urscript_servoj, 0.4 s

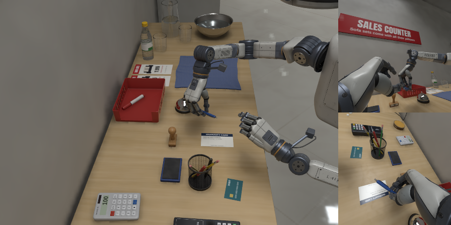R joints -15 68 30 104 82 -83 7, 359 -384 122, -24 21 -95, 97 5 -23, 5, tips 15 35 124, 21 55 126, 4 55 125, -12 53 121, -28 50 109. L joints 42 19 -75 96 15 20 60, 345 -201 186, -13 -96 -26, -44 29 -85, 17, tips 15 -24 124, 15 -70 125, 7 -43 74, -10 -40 66, -22 -39 60. Torso joints 646. Camera 1027 299 888, -46 -63 -63, -78 63 -5
servoj([-0.2651, 1.1929, 0.5234, 1.8239, 1.4379, -1.4554, 0.1242]) # right
rq_move(242) # right
set_thumb([0.015, 0.035, 0.124]) # right
set_index([0.021, 0.055, 0.126]) # right
set_middle([0.004, 0.055, 0.125]) # right
set_ring([-0.012, 0.053, 0.121]) # right
set_little([-0.028, 0.050, 0.109]) # right
servoj([0.7283, 0.3345, -1.3125, 1.6714, 0.2647, 0.3508, 1.0478]) # left
rq_move(209) # left
set_thumb([0.015, -0.024, 0.124]) # left
set_index([0.015, -0.070, 0.125]) # left
set_middle([0.007, -0.043, 0.074]) # left
set_ring([-0.010, -0.040, 0.066]) # left
set_little([-0.022, -0.039, 0.060]) # left
set_torso([0.646])

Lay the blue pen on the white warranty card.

servoj([-0.3386, 1.0375, 0.5699, 1.9272, 1.4446, -1.3949, -0.3529]) # right
rq_move(255) # right
set_thumb([0.017, 0.050, 0.120]) # right
set_index([0.020, 0.045, 0.122]) # right
set_middle([0.005, 0.050, 0.123]) # right
set_ring([-0.012, 0.052, 0.121]) # right
servoj([0.6953, 0.4264, -1.2965, 1.8071, 0.2695, 0.3184, 1.0390]) # left
rq_move(210) # left
set_middle([0.007, -0.044, 0.074]) # left
set_ring([-0.010, -0.040, 0.065]) # left
set_little([-0.021, -0.039, 0.059]) # left
